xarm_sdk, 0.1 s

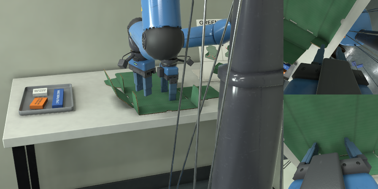R 427 29 15, 0 0 -100, 100 0 0, 88. L 272 179 103, 10 -9 -99, -93 -36 -6, 40. Base. Camera -843 494 537, 90 -25 -36, -27 -96 0
right.set_servo_cartesian([427.3, 28.8, 14.7, 180.0, 0.2, 90.2])
right.set_gripper_position(798)
left.set_servo_cartesian([272.4, 179.4, 102.6, -176.3, -7.1, -69.6])
left.set_gripper_position(361)
base.move(0.0, 0.0, 0.0)

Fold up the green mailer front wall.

right.set_servo_cartesian([426.5, 28.1, 0.5, 180.0, 0.2, 90.1])
right.set_gripper_position(796)
left.set_servo_cartesian([248.1, 191.9, 72.7, -176.5, -1.4, -85.0])
base.move(-0.1, 0.0, 0.0)
